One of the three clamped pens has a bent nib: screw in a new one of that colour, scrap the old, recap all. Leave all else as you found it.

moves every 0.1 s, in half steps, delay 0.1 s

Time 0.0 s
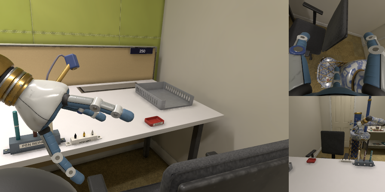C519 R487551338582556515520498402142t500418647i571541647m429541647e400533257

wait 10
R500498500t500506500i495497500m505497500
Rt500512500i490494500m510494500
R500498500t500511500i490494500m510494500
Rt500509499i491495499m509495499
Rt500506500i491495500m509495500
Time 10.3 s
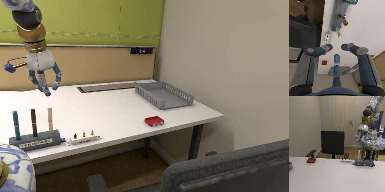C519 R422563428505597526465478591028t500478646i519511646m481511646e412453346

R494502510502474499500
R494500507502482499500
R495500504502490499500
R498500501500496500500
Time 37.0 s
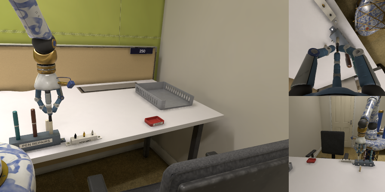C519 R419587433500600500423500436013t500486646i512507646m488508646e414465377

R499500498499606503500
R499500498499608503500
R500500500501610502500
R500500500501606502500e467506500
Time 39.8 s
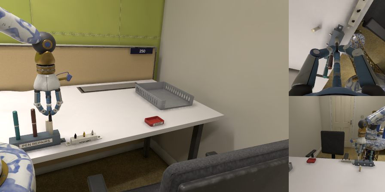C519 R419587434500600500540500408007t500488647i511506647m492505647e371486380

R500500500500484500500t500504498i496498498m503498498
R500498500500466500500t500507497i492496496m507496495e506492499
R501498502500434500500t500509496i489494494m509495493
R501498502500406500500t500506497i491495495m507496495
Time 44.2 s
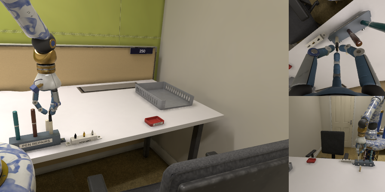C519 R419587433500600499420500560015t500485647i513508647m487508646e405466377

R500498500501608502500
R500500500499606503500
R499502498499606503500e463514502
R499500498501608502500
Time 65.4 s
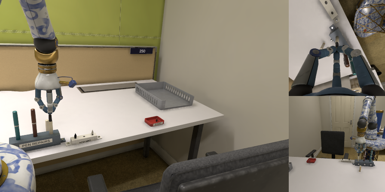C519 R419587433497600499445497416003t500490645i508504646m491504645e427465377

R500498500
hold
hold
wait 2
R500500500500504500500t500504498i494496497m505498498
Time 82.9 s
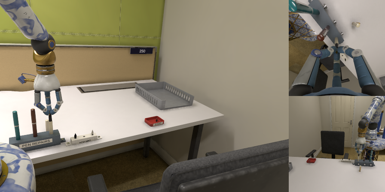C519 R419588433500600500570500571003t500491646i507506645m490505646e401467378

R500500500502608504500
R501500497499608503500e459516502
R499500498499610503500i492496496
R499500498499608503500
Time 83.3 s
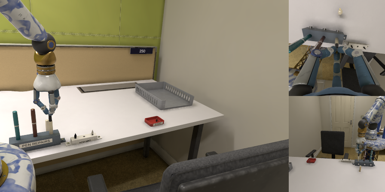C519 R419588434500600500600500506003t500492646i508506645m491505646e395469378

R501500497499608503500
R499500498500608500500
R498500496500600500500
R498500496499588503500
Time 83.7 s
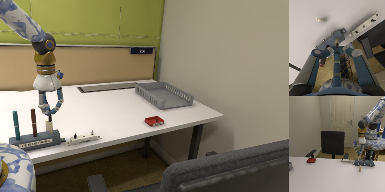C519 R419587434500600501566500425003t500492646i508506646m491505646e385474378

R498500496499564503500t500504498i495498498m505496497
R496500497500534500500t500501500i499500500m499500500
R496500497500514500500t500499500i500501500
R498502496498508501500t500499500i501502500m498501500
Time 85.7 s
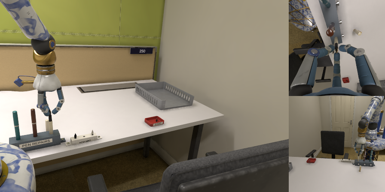C519 R419588433500600500499500600014t500485647i513508646m487508647e408465377

R500498500500392496500
R500498500501392497500
R500500500499394498500
R502500499498394496500e519498502
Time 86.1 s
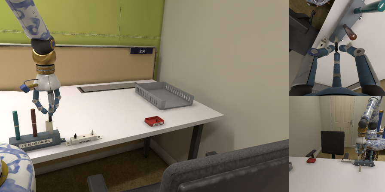C519 R419588433500600500425500567014t500485647i513508646m487508647e414465377

R502500499498394496500
R500500500499392498500
R501500502499394498500
R500500500500392496500
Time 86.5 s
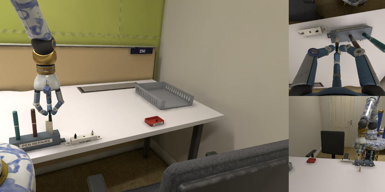C519 R419588434500600500400500491014t500485647i513508646m487508647e420464378

R500500500500392496500
R502500499499394498500
R502500499499400498500t500506500i496497500m505497500
R500500500499414498500
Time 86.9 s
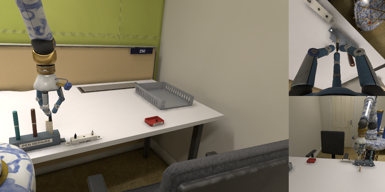C519 R419588433500600500438500422013t500486647i513508647m488507647e426465378

R500500500499442498500t500506500i496497500m505497500
R500498500500474500500t500506500i495497500
Rt500502499i497498499m504498498
R500500500t500505497i493496496m508496495
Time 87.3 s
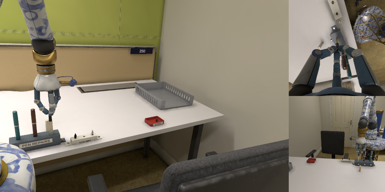C519 R419587433500600500461500408005t500491648i510506648m490505648e428465378

Rt500508494i489493492m512493492
Ri489493492m512493492
R500498500502502499500t500508495m512494493
R500498500500514500500t500508496
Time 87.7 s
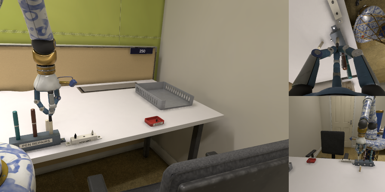C519 R419588433500600500460500408003t500492646i509506646m491504646e428465378

R500500500500534500500
R501500502501566502500t500507497i491494495m510496495
R500498500502594504500t500506498i492495496m508496496e472498498
R500498500502604504500t500507497i491494495m509495495
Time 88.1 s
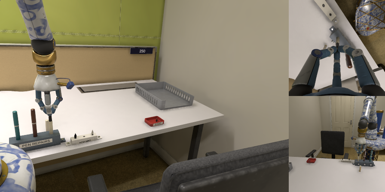C519 R419588433500600500429500429003t500492646i510506646m492505646e426465378

R500500500499606503500t500508496i489493494m510494494
R500500500499608503500t500508495i489493493
R500498500501606502500m510494494
R499498498502606504500
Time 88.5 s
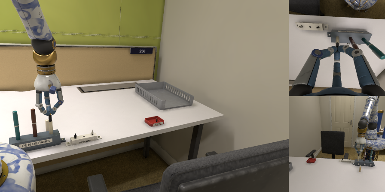C519 R419588434500600500400500503003t500491646i510505646m492505646e420464378

R499498498500608504500
R500498500499606503500e467502500
R497498499499606503500
R497498499501606502500
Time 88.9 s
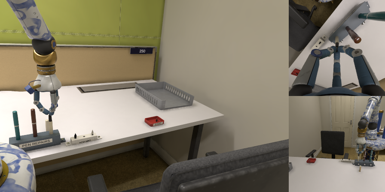C519 R419588433500600500434500575003t500491646i509505646m492504646e413465378

R498498501502608504500
R497498499502606504500i491494495
R497500499499606503500
R497500499499604503500
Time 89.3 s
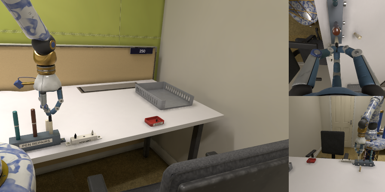C519 R419588433500600500520500598003t500491647i508505646m493505646e406466378

R496498502501606502500e464508499
R496500502501606502500m508491494
R496500502502606504500
R498500501502606504500t500510495i492496495m507488493
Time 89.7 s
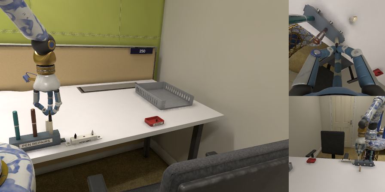C519 R419588433500600500579500562004t500490647i508503646m493508647e400467378

R497500499499606503500
R497500499499594503500i491499496m507487493e461516503
R501500502501576502500i489498495m508492495
R501500502500544500500
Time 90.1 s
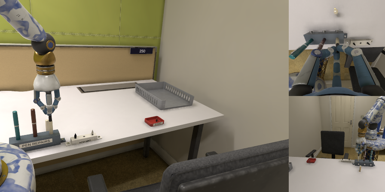C519 R419588433500600500600501492002t500492646i510502646m492504646e393470378

Ri488500495
R502500499500502500500
Ri488502495m509490494
Rt500506497i492499496m507492495
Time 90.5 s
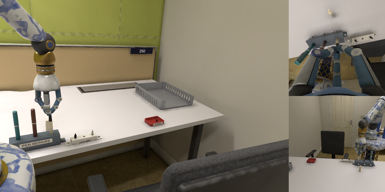C519 R419588433500600500598500479003t500492646i510501646m492505646e391471378

R500500500500504500500t500502499i497500499m502497499
R500500500500508500500t500499500i501500500m499500500
R500500500500508500500t500499500i501501500m499501500
R500498500500508500500t500498500i501502500m498501500
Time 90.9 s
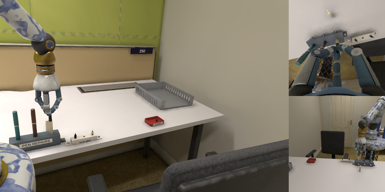C519 R419588434500600500597500475006t500490647i512501646m490506647e391471378

R502488499500506500500t500498500i502502500m498501500
R502476499i501502500
R498456501500496500500t500493500i506505500m494503500
R492444511500492500500t500489500i508508501m491505500
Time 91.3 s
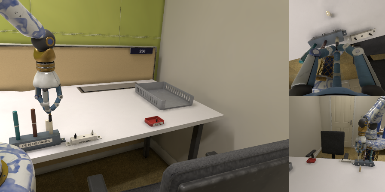C519 R419584433500600500596500473010t500488647i513503646m489507647e391470376

R476468538500484500500i506507501m492504500
R461504567499478498500i503505501
R456542574499476498500
R459566564500476500500t500499500
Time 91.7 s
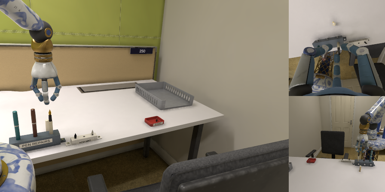C519 R412582446501600500599499488029t500478647i519511647m481511647e388474381

R471570547501478502500
R481564534503482501500
R489548519503488501500
R496530506502492499500
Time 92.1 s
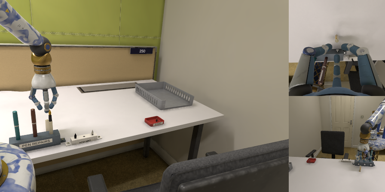C519 R407595453500600500600500501029t500477647i519511647m480511647e387483389

R501514502
hold
hold
hold
R500510500t500502499i497499499m503498499
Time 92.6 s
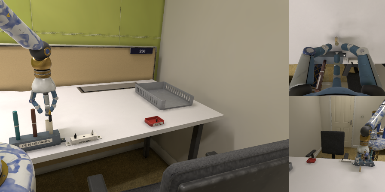C519 R407597453500600500600500503029t500477647i519511647m480511647e387485391

R500520500t500506498i492496497m508496497
R498534501t500501500i498499499m502499499
R498544501t500505498i494496497m506496497
R501550502t500498501i504502501m497502501
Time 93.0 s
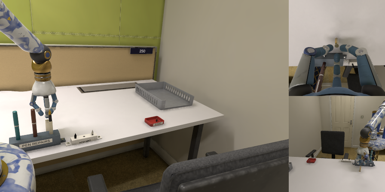C519 R407602453500600500600500503020t500481645i515509645m485509645e387487393

R500548500m497502502
R500538500501500502500i504503502
R500526500m498501501
hold
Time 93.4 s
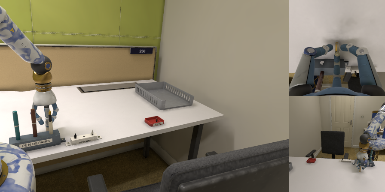C519 R407612453500600500600500503025t500479646i518510646m483510646e387493397

R500502500
hold
Rt500505500i496497500m505497500
Rt500510500i491494500m509495500
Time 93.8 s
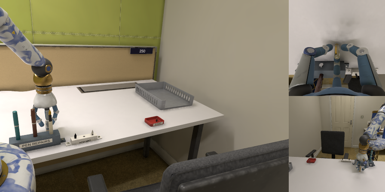C519 R407614454500600500600500503026t500479646i518511646m482510647e387494398

Rt500503499i496498498m504497498
Rt500501500i499500500m501499500
Rt500501499i498499499m502499499
Rt500507498i492495497m509495497
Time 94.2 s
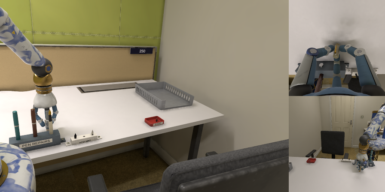C519 R407614454500600500600500503014t500485646i513508646m487507646e387493398

Rt500511496i486492493m514492493
Rt500511495i486492492m515492492
Rt500511495
hold
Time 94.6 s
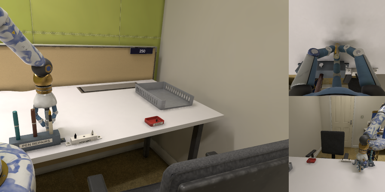C519 R407614454500600500600500503009t500487646i511506645m490506646e387493398

Rm513492492
hold
hold
R500490500
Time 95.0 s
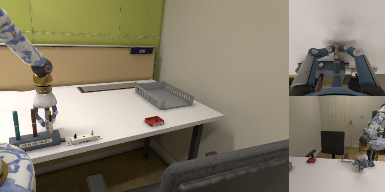C519 R407614454500600500600500503009t500487646i511507645m489506646e387493398

R501478497
R504460494e493478481
R507442488
R514426478
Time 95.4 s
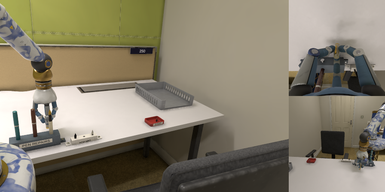C519 R407607453500600501600500503009t500487646i511507645m489506646e387491395

R520416468
R525412459
R528412456
R531414452
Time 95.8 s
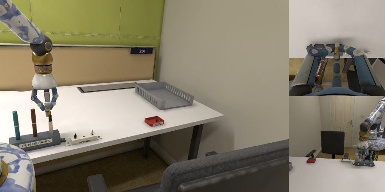C519 R412586444499600501600501503009t500487646i511507645m489506646e390474382

R532420451
R529434453
R525454459
R515484475
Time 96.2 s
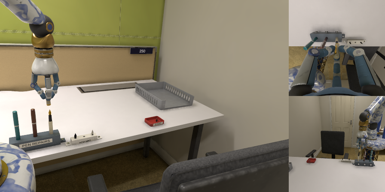C519 R418572435499600501600501503009t500487646i511507645m489506646e396464369

R506508490
R502512499
hold
hold
